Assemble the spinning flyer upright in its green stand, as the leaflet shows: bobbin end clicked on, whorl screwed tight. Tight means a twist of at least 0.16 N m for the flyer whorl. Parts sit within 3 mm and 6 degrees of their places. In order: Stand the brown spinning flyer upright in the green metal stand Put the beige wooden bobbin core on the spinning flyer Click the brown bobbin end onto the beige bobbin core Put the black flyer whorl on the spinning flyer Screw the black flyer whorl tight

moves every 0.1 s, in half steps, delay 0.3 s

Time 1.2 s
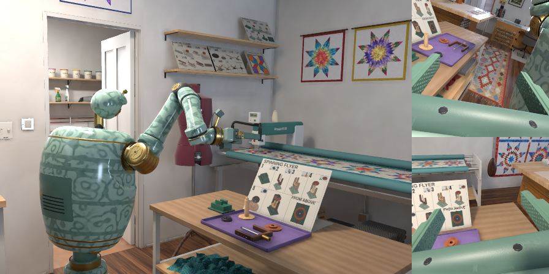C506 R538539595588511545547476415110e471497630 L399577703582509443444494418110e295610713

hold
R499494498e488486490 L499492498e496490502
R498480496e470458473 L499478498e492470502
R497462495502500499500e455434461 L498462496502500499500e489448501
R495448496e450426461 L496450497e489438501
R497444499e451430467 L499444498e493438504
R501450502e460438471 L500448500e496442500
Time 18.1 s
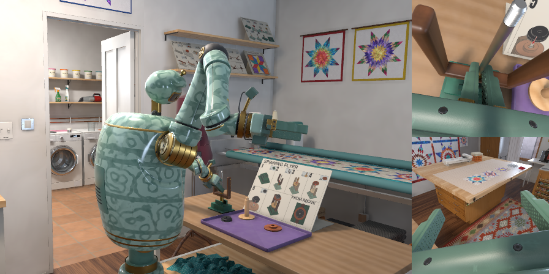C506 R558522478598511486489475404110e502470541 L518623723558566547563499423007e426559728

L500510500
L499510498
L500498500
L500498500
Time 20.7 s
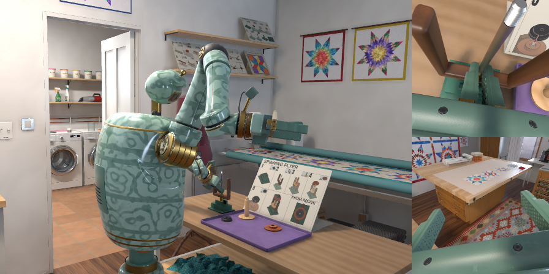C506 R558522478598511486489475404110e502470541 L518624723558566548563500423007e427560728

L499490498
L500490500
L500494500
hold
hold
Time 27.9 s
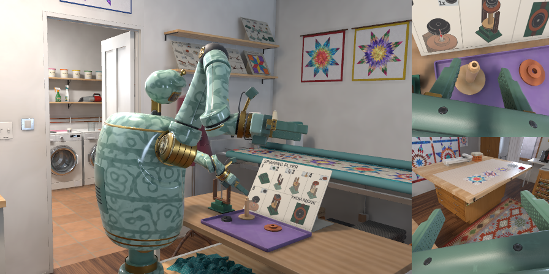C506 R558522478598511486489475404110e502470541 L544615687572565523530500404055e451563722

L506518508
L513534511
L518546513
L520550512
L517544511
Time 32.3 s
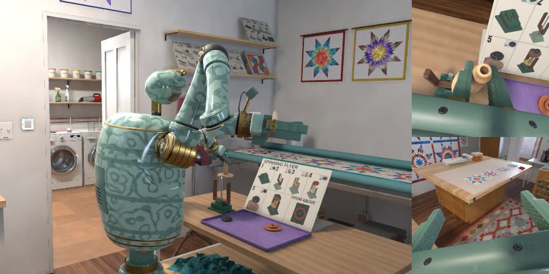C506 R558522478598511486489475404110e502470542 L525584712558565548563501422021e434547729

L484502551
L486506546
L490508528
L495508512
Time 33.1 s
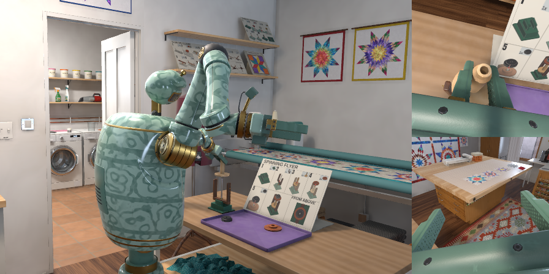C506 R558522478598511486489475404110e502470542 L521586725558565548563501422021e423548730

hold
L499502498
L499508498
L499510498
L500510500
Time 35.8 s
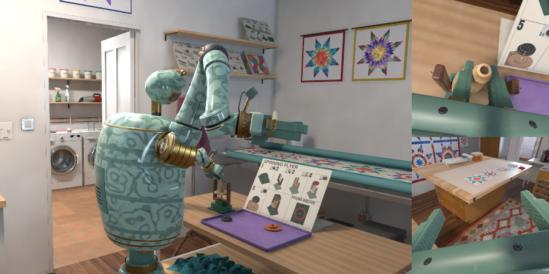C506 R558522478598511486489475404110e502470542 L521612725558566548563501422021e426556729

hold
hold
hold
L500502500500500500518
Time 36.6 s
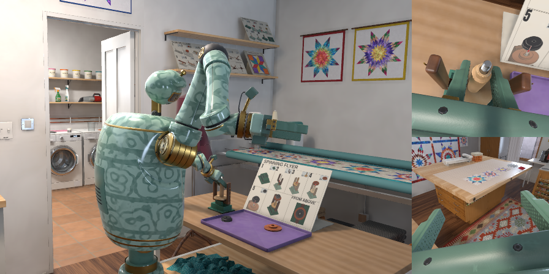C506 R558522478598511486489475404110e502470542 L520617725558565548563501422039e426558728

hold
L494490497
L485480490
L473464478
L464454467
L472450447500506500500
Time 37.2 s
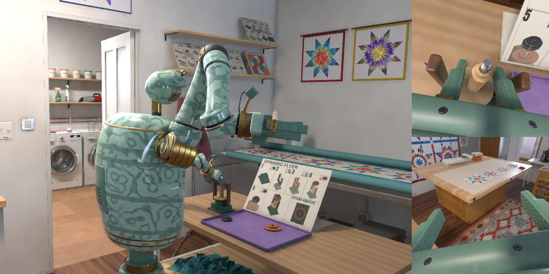C506 R558522478598511486489475404110e502470542 L520617725558565548563501422039e426558728

L490458429500512500521
L523478414501518497500
L554498404503522496500
L571514402501524497500e590524487
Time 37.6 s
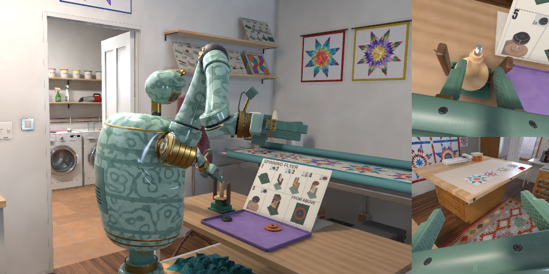C506 R558522478598511486489475404110e502470542 L514607716560565546561501421039e422555729

L575518406501526497500
L575522411501526497500
L576528413502526499500
L579530414500524500500
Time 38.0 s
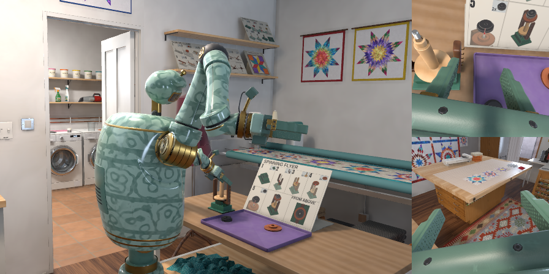C506 R558522478598511486489475404110e502470542 L525607697568564537548500412060e435559727

L580530415499524498500
L579532418499526498500
L580536420500526500500e572512451
L582540423500526500500
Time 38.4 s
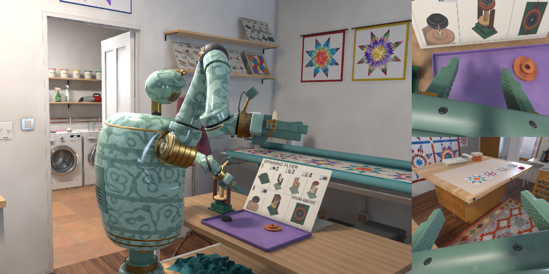C506 R558522478598511486489475404110e502470542 L542613679574563525532501405060e453565720

L581542426498524501500
L577546431498524501500
L570546439498524501500
L548542459498518501500
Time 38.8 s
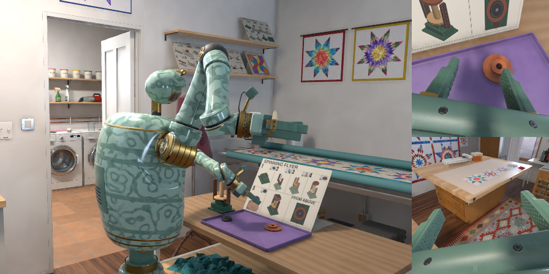C506 R558522478598511486489475404110e502470542 L559621663577563512514501401060e468568710

L526534477498512501500
L509518491
L502506499
hold
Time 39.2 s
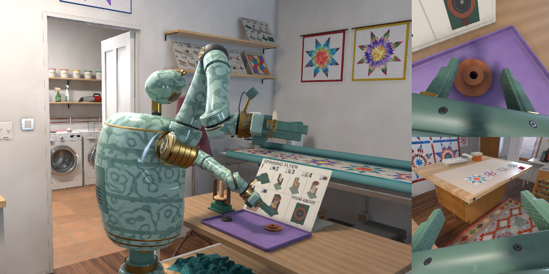C506 R558522478598511486489475404110e502470542 L572630651577564500500500400060e479571699

hold
hold
hold
L499500503
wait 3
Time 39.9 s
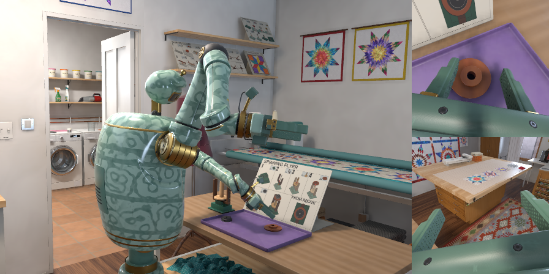C506 R558522478598511486489475404110e502470541 L573632651577564499499500400060e480572697

L501508502
L503520505
L506532508
L509542509
L508542507
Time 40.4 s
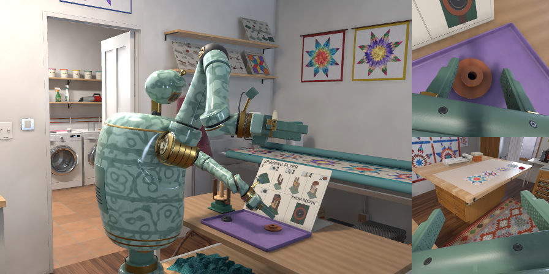C506 R558522478598511486489475404110e502470541 L573632652577564499499500400060e479572697

L508534503
L504524500
L503516501
hold
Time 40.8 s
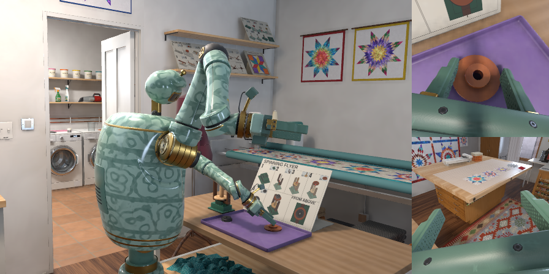C506 R558522478598511486489475404110e502470541 L575640653577564499499500400060e480576694

L500502500
hold
L500498500500500500460
L500498500500500500460
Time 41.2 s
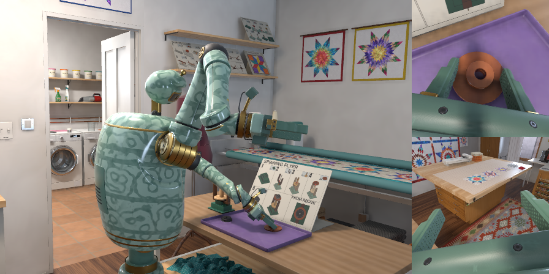C506 R558522478598511486489475404110e502470541 L575644653577564499499500400060e480578692

L500498500500500500460
L499500498500500500490
L499500498500500500490
L500500500500500500490
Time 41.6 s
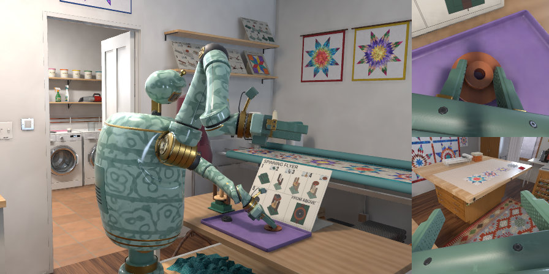C506 R558522478598511486489475404110e502470541 L576644653577564499499500400039e480578692

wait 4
L498488501
L498474501
L497450504500496500500
L493430508500492500500
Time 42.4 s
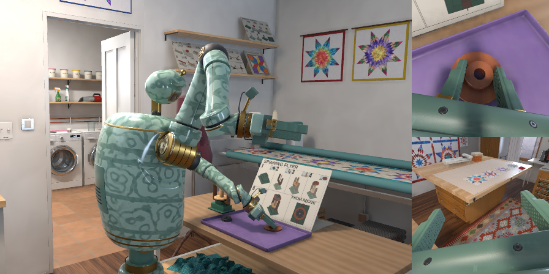C506 R558522478598511486489475404110e502470541 L576644653577564499499500400039e480578692

L478418527500482500500
L462416549500472500500
L448424565499468503500
L441434574499468503500
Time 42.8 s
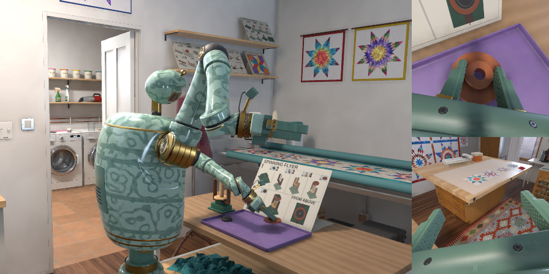C506 R558522478598511486489475404110e502470541 L574633654577564502503500400039e480573696

L437442578500468500500
L434444582500466500500e455472548
L433448583501466502500
L431450584501466502500
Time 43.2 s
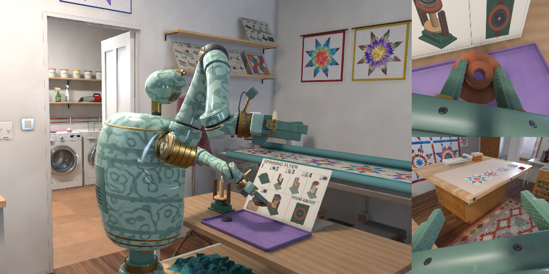C506 R558522478598511486489475404110e502470541 L563618668574565518524499403039e473567706

L428456583501466502500
L427456585500466500500
L429458585502468499500
L429460585502468499500
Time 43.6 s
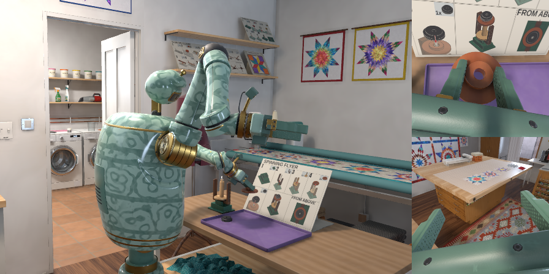C506 R558522478598511486489475404110e502470541 L549607684568565535546500411039e463562716

L428466583501468502500
L433472576501470502500
L451482557500476500500
L469492539500484500500
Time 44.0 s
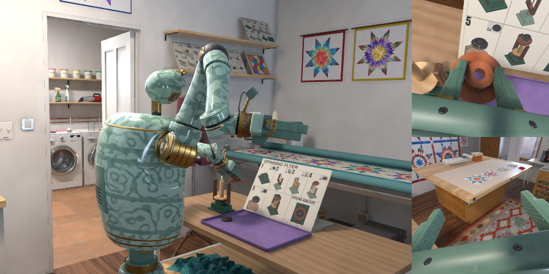C506 R558522478598511486489475404110e502470541 L534599701559564549564499424039e451558723

L483498520
hold
hold
hold
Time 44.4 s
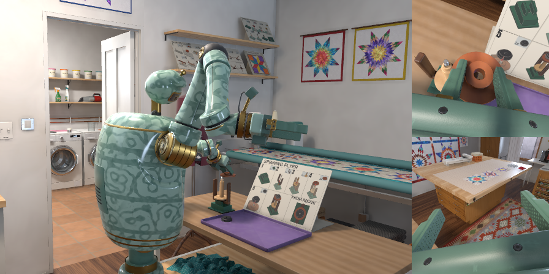C506 R558522478598511486489475404110e502470541 L525596712551564557575500433039e442555726

hold
L496500509
L490500519
L480500535
L476502549502498499500
L476508549
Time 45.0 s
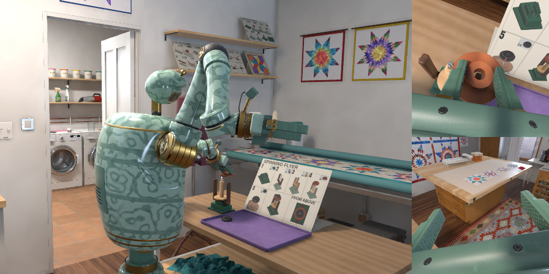C506 R558522478598511486489475404110e502470541 L524596714551564557575500434039e440555727

L480514540
L487522523
L495524507
L498520501
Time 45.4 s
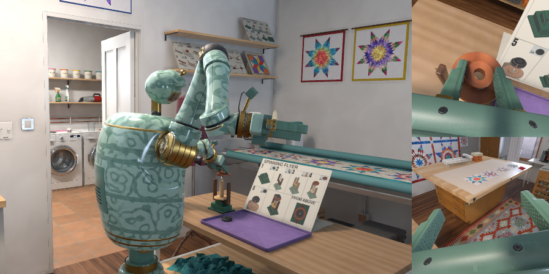C506 R558522478598511486489475404110e502470541 L520597722551564558575500434039e432554728

L499512498e504496500
L499506498e501494502
hold
hold
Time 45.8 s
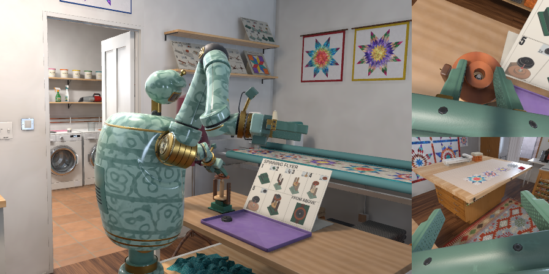C506 R558522478598511486489475404110e502470541 L519602725550564558575500434039e429555728

hold
L500500500
L500504500
L500506500
L500508500
L500508500
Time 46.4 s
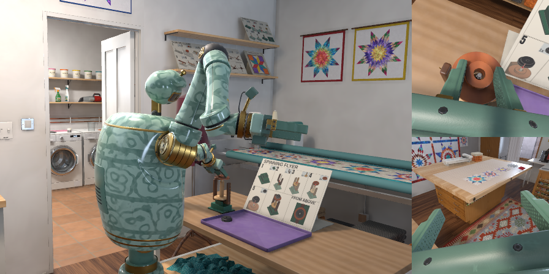C506 R558522478598511486489475404110e502470542 L519603724551564558575500434039e429555729

L500508500
L500500500
hold
hold
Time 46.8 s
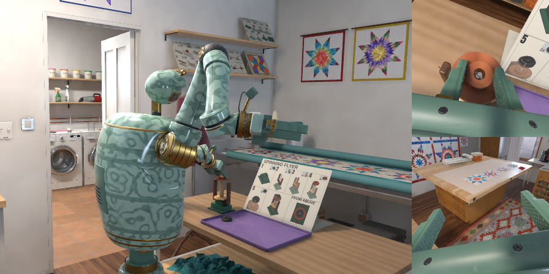C506 R558522478598511486489475404110e502470541 L519604724551563558575500434039e430555728

hold
hold
hold
L498500501498500501500
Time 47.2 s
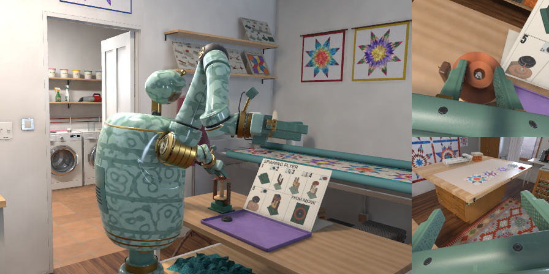C506 R558522478598511486489475404110e502470541 L519604724550564558575500434039e430555728

L501500502493500508500
L504498503489500513500
L505498502488500515500
L503500501491500509500
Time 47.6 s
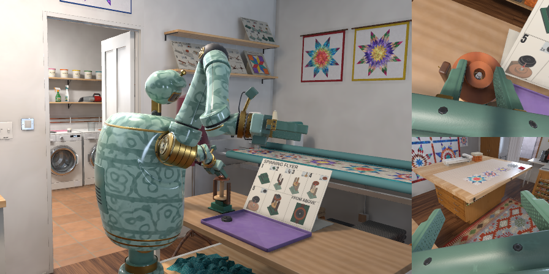C506 R558522478598511486489475404110e502470541 L519604725550565557575500434039e430555728

hold
L497500499
L494500497
L493500495
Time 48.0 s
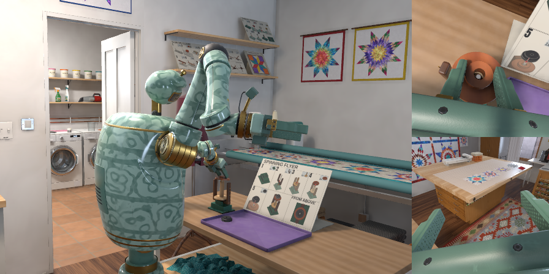C506 R558522478598511486489475404110e502470541 L520604725544573552575502434039e431553729

L493500495
L495500496
L495500496
L495500496504500495500
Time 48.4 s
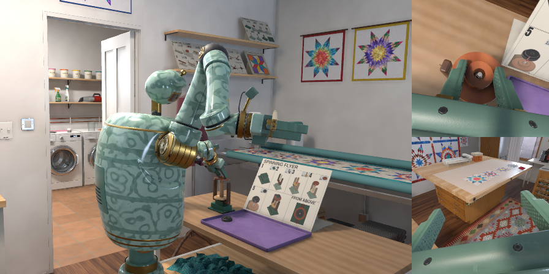C506 R558522478598511486489475404110e502470542 L519604724544573553575501434039e431553729

L496500497507500492500
L498502501509500491500
L502502504507500492500
L505502504507500492500
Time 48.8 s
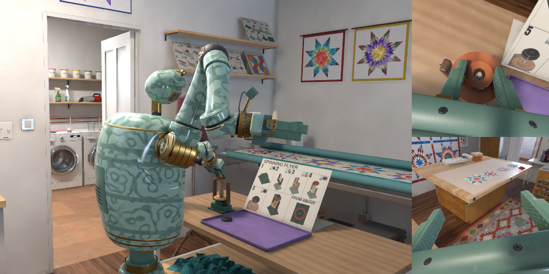C506 R558522478598511486489475404110e502470541 L518604724546571554575501434039e430554729

L505502504505500493500
hold
L501498502
hold
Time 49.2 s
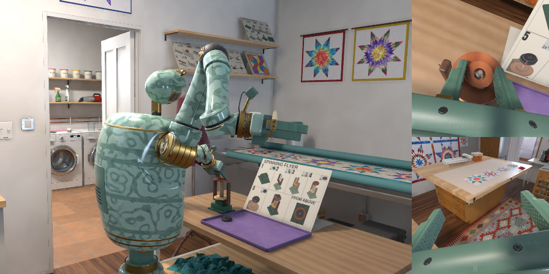C506 R558522478598511486489475404110e502470541 L519605724550565557575500434039e429555728

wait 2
L499504498
L499508498
L499510498
L499510498
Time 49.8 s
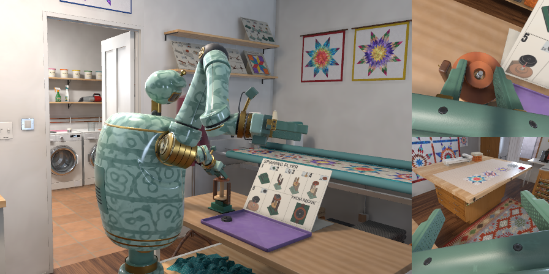C506 R558522478598511486489475404110e502470541 L519605725551564558575500434039e429556728

L499512498
L499514498
L500518500
L500522500
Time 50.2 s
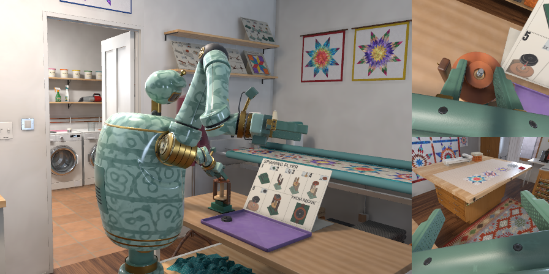C506 R558522478598511486489475404110e502470541 L519607724551564558575500434039e430557728

hold
L501502502500500500500
L500502500496500502500
L501502502
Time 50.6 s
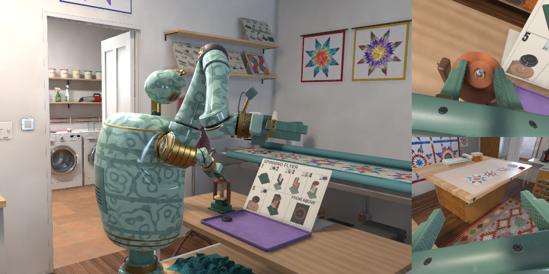C506 R558522478598511486489475404110e502470541 L519607724552562559575500434039e430557728

hold
hold
hold
L499496498497500504500
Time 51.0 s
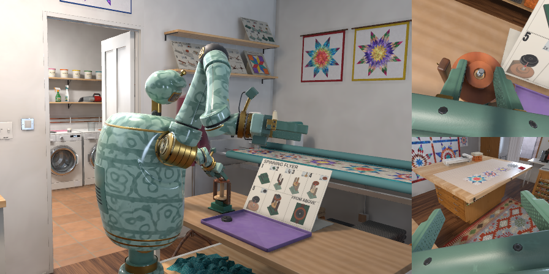C506 R558522478598511486489475404110e502470542 L519607725551563558575500434039e430557728

L498492496
L499486498
L497486499
L498490501
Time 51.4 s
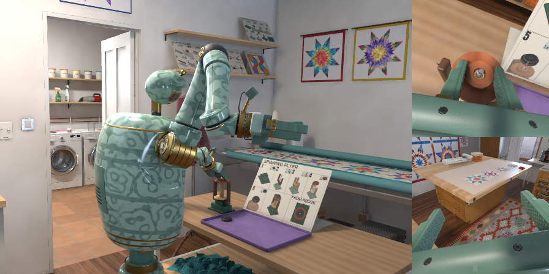C506 R558522478598511486489475404110e502470542 L519607724551564558575500434039e430557728

hold
L500498500
hold
hold
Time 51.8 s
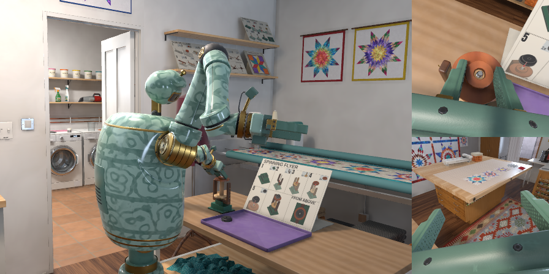C506 R558522478598511486489475404110e502470542 L519605724550564558575500434039e430556728

L500506500
L500512500
L500512500
L499508498500500500517
hold
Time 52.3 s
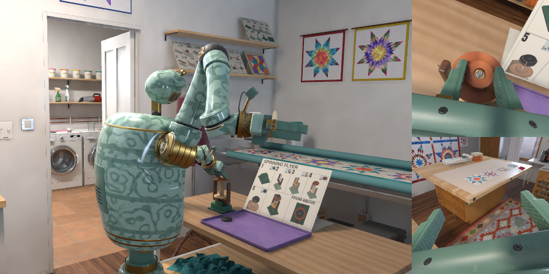C506 R558522478598511486489475404110e502470541 L519605724550564558576500434039e430556728

hold
hold
hold
hold
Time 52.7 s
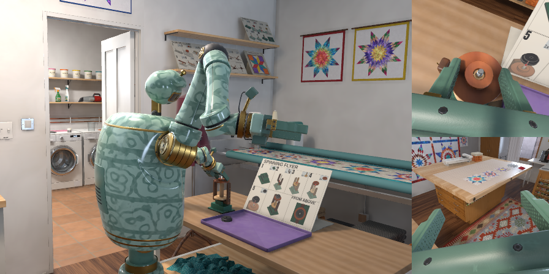C506 R558522478598511486489475404110e502470542 L519607724550564558576500435056e430557728

L496490497
L492478493
L488458486
L485450476500502500500
L486470447498510501500
L490502417497518504513
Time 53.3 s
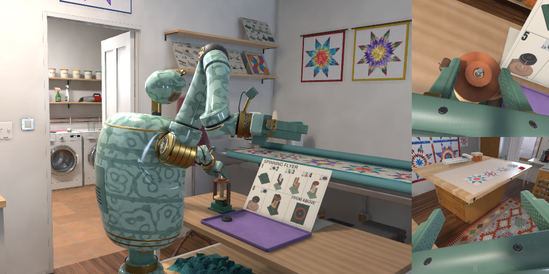C506 R558522478598511486489475404110e502470542 L518604723550564558575500434056e429556728

L499534403496524505500
L506552404497526504500
L510564407497528504500e539532489
L510570411497530504500
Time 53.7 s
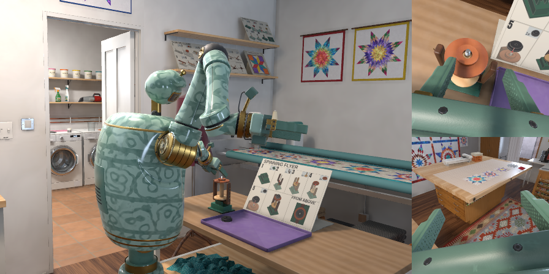C506 R558522478598511486489475404110e502470541 L516600710554566552569500428069e430555728

L510574416498534501500
L512576419498536501500
L513578430500536500500
L511576440500536500500
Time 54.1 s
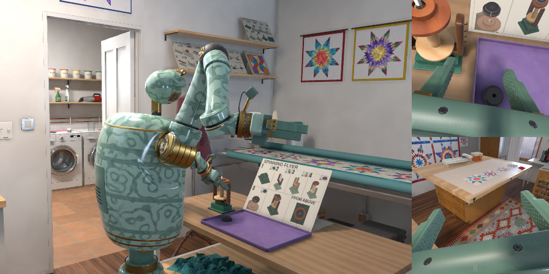C506 R558522478598511486489475404110e502470542 L518614691562568539553500415069e438562726

L506560461499528498500
L501540481499518498500
L499520494
L500506500500504500500
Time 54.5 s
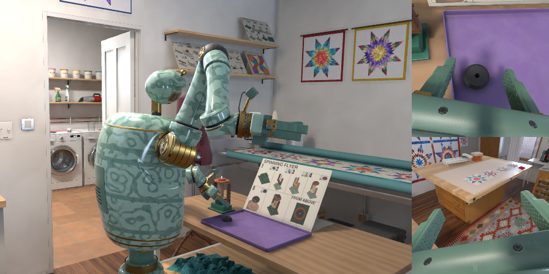C506 R558522478598511486489475404110e502470541 L520629677570568522530500405069e442570722

hold
hold
L502506504
L506518508
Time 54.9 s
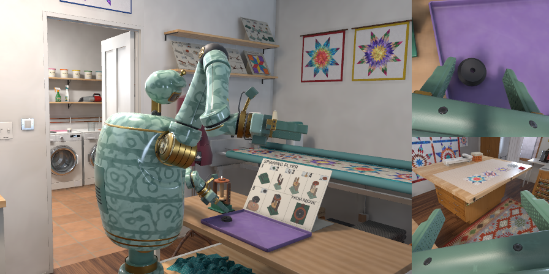C506 R558522478598511486489475404110e502470541 L521633676571568518525500403069e442572722

L508532511
L511540512
L510538511
L507534505
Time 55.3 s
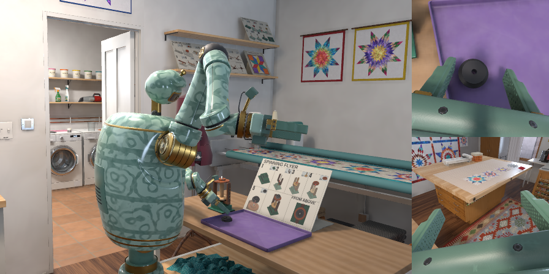C506 R558522478598511486489475404110e502470541 L522636677571568518525500403069e442572722

L505524502e510508493
L504516500e511504494
L503506501
hold
